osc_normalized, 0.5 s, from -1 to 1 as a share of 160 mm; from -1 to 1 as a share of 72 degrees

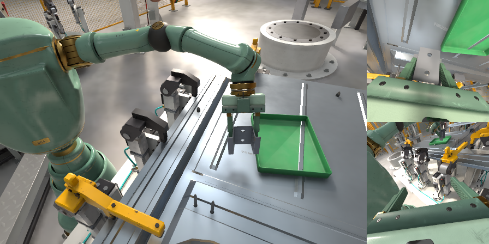R 423 -93 1126, -9 93 -35, 100 8 -4, 110. L 553 635 1071, 50 -17 -85, 51 85 13, 56. Camera 883 348 1519, -70 23 -68, 36 93 -5

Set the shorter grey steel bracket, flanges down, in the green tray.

[0.000, 0.000, 0.000, 0.000, 0.000, 0.000, -1.00, -0.008, 0.195, 0.024, 0.224, 0.049, -0.181, 0.16]
